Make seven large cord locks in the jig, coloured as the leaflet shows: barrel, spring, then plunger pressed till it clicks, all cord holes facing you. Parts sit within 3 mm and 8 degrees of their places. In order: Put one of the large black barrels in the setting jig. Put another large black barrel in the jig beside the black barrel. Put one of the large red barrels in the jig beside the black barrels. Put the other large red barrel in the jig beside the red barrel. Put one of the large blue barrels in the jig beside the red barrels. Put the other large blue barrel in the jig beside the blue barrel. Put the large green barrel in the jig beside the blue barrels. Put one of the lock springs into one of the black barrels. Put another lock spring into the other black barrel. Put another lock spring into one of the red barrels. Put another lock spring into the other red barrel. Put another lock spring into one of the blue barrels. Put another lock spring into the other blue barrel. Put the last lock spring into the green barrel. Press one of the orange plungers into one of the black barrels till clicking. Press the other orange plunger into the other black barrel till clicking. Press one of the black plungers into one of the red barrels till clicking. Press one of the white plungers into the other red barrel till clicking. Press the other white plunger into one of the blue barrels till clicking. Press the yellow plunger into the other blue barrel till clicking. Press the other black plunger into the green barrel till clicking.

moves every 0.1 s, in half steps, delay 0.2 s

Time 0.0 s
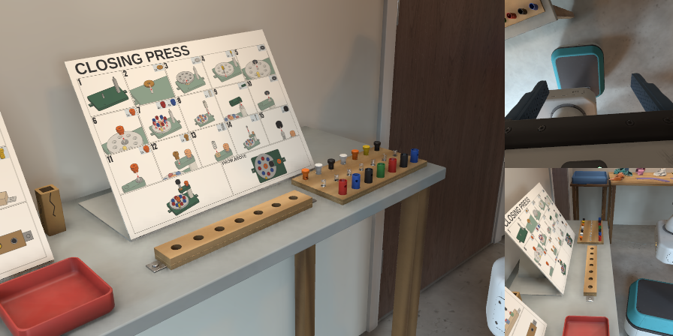C522 R621536499500600499589500546110e631464408

hold
R488508499503498502500
R471520496506494505500
R450536493508492506500
R433548489510492507500
R421556488511492508500
R417558487511492508500
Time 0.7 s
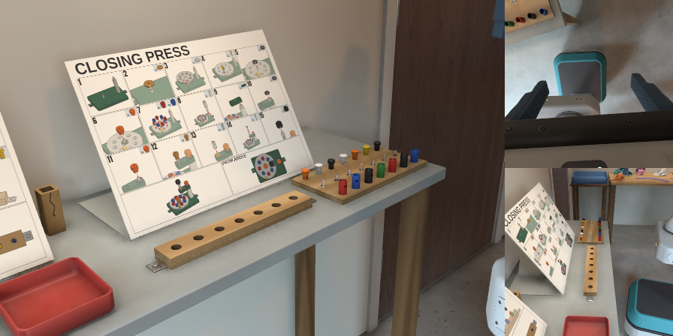C522 R613542498497600504587501549110e632464407

R415560486511492508500
R415560486510492507500
R415560486510492507500
R414562488511492508500
R414562485510492510500
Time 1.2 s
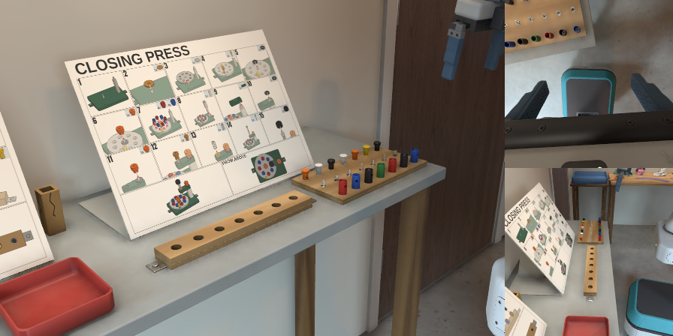C522 R591558494490599513583500556110e633464409

R414560485510492510500
R415560486511492508500
R420558487510492507500
R430548490508492509500
R444538491510492510500
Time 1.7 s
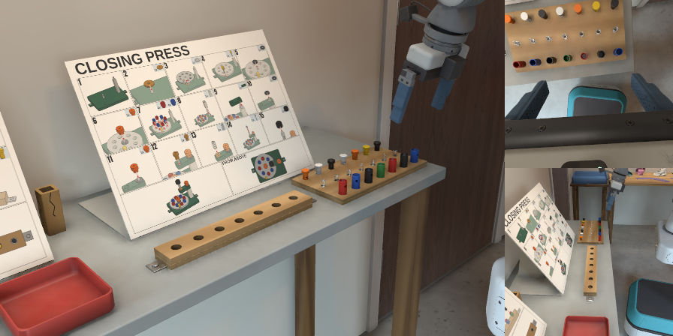C522 R568575491483596522578500562110e627464419

R465524493507492508500
R484508498505496504500
R497500500502500501500
hold
hold
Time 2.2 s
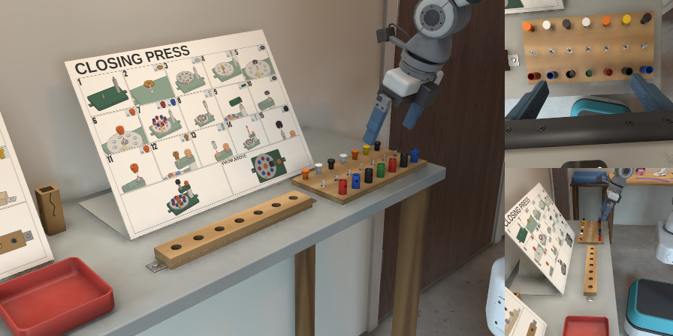C522 R558582489476593527575500566110e620465425

hold
R492508497490502493460
R483516492480502483460
R472524491476504479460
R468530489477504480460
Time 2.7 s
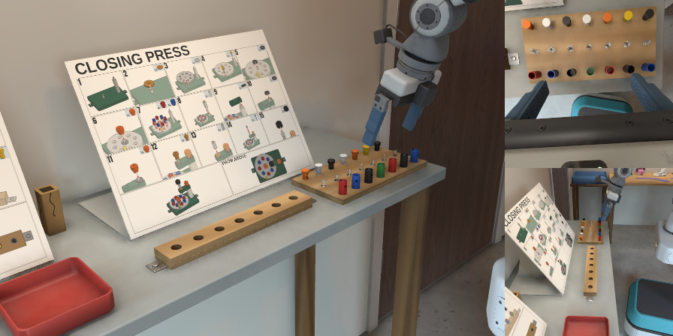C522 R557583489480595523576500565110e619465427

R470536490477504480460
R474536491478504483460
R485530494484502488460
R495522496492500494460
R500512497497500498463
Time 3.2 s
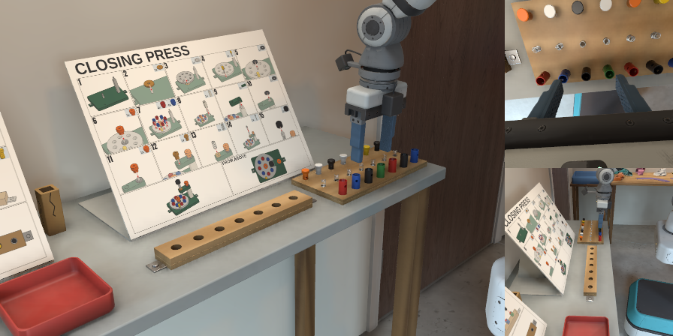C522 R549592486498600502578500563065e603470439

hold
hold
hold
R499518502
R497534500
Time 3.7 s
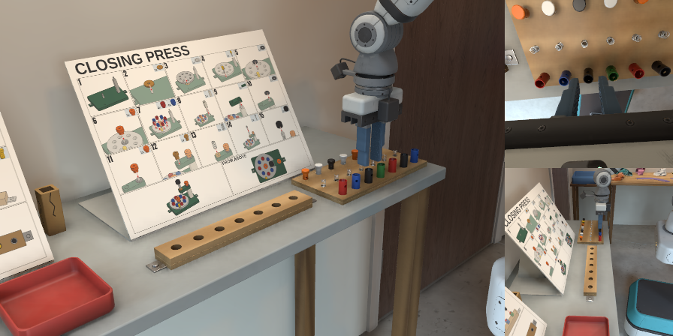C522 R549594486500600500578500563024e600472442

R498534499
R501522498
hold
hold
R500500500500500500476
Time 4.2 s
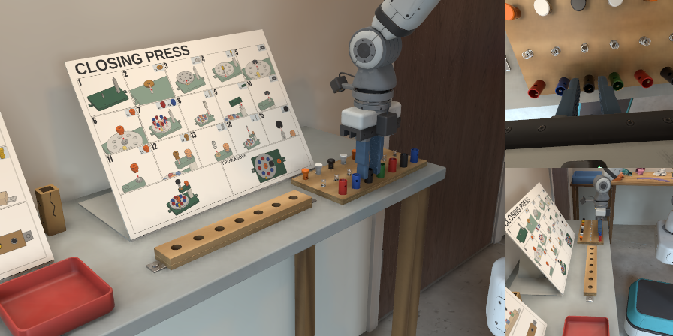C522 R549601486500600500578500563024e596474444

hold
hold
hold
hold
hold
hold
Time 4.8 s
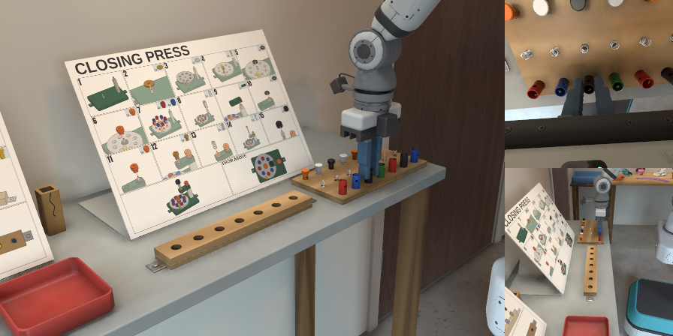C522 R549601486500600500578500563014e596474445

hold
R500482500
R497462498
R482446487
R464444475
R440460457500500500500
R421482443
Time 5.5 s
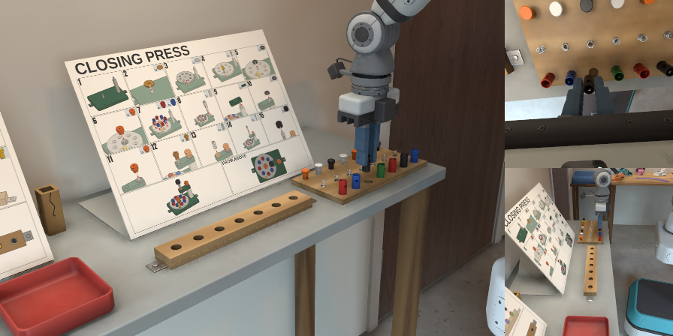C522 R546592484500600500578500563014e599472441

R413496437
R411498438
R413500437
R411500438
R411500438
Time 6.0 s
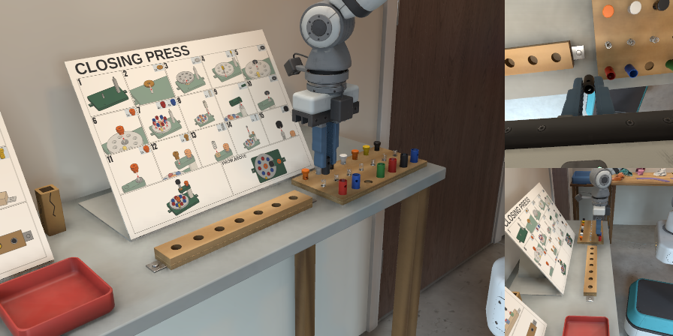C522 R522588467501600501578499562014e589475435

R413500437
R413502437
R411502438
R413500439
R414500438
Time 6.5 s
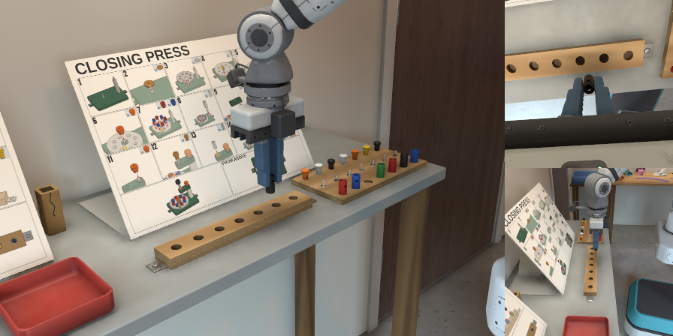C522 R497588450501600501578499562014e574482430

R413500437
R414502438
R419508441
R427516447
R448526463
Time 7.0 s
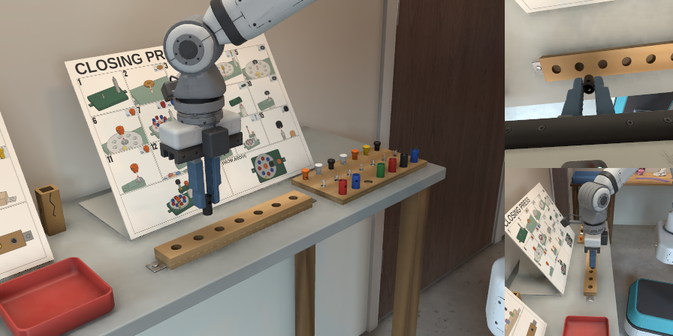C522 R476588435501600501578499562014e561492425

R470532480
R488520493
R497506498499500502500
hold
R502500501
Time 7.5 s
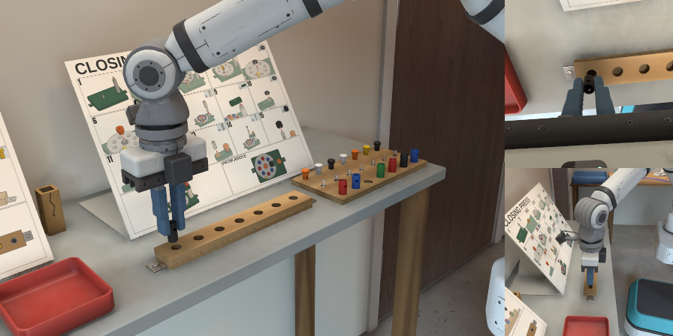C522 R466594428500600500578500562014e552502421

hold
hold
R504504505
R505508506
R504508505
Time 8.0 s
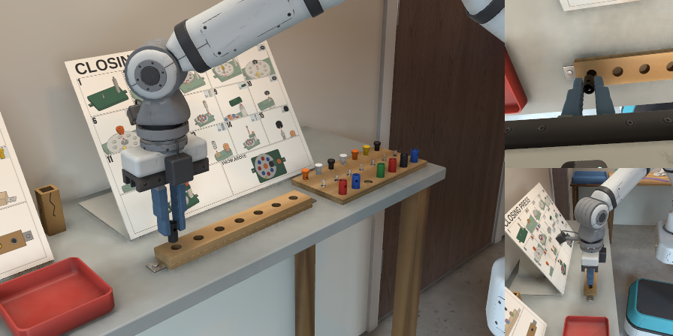C522 R466594428500600500578500562014e552502421

R502510501
R500512500
R500514500
R500518500
R500518500
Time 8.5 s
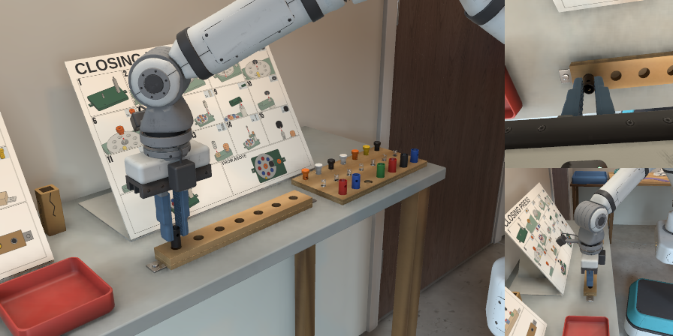C522 R467597429500600500578500562014e552502422

R500510500
hold
R500502500
hold
R500502500500500500510
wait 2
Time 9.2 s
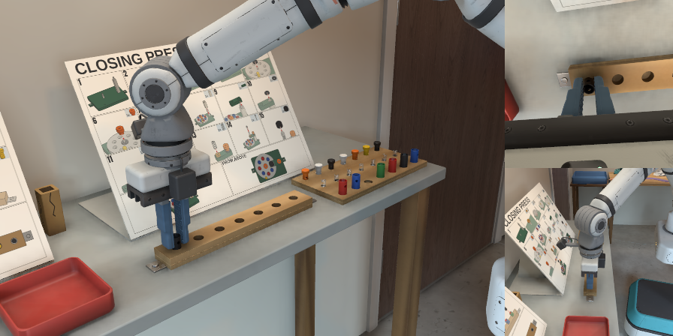C522 R467600429500600500578500562014e551503422

hold
hold
hold
R500476500
R503454502500498500500
R522444514500492500500
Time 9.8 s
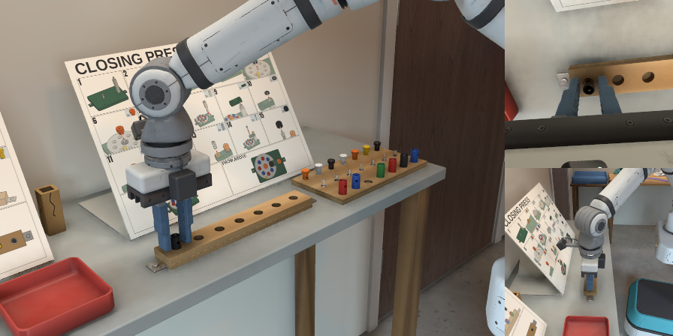C522 R467600429500600500578500562024e551503422

R543450530500486500500
R564466548500484500500
R578484559500484500500
R586496565500484500500
R587498563501484498500
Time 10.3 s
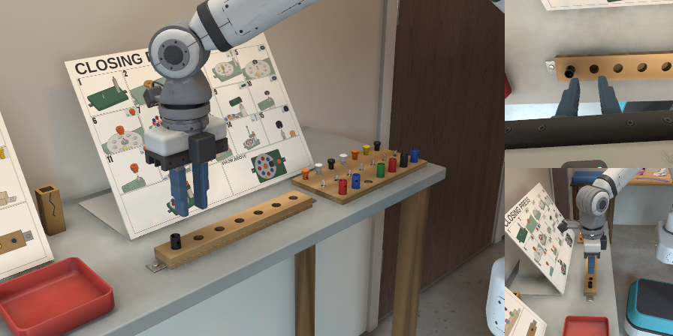C522 R475589435500600500572500569024e560493424

R587500563501484498500
R587500563501482498500
R587498563501482498500
R586498565500484500500
R586500565500484500500
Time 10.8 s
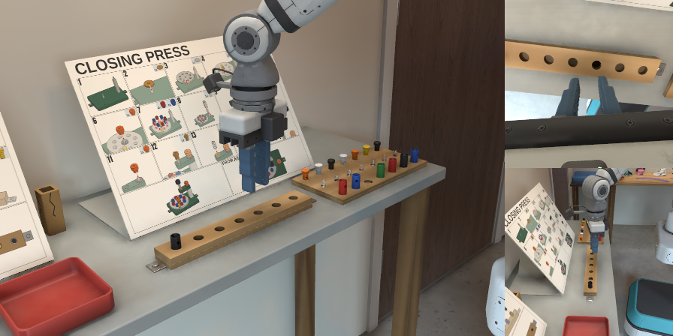C522 R499588453500600500560500580024e575481431

R587500563501484498500
R587500563501484498500
R589498565501484498500
R588498566501484498500
R587500563501484498500
